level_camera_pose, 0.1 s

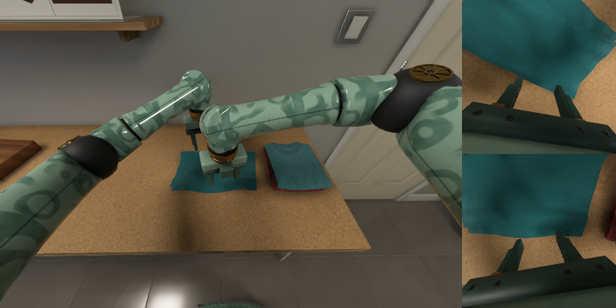R -21 384 273, -1 99 11, 97 -1 26, 62. L -93 383 419, -1 100 -1, -97 -1 -26, 62. Base. Head 0 46. Camera 1265, 0 72 70, 100 0 0
R495596318499599511597499526062 L477596355499600499403499474062 B500500500 E500500

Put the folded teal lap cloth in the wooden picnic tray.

R491597318498599512599500515062 L481597356499600500401499485062
